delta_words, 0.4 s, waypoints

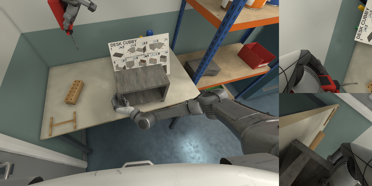R -124 667 418, -26 3 96, -96 2 -26, 11, tips 16 34 133, 26 61 137, 5 61 136, -12 61 132. L -289 280 528, -55 83 -4, 1 -5 -100, 36, tips 14 -24 134, 20 -77 136, 6 -75 135, -11 -73 131. Base. Head -5 56. Camera 1573, 0 83 56, 100 0 0

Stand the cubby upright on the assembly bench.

R right 51 up 1 away 14 tipleft 1 close 11t513556461i492466481m500485493r500491496 L right 1 up 1 near 1 tipaway 0 close 15t512449476i501531489m501513496r500507498 B500500500
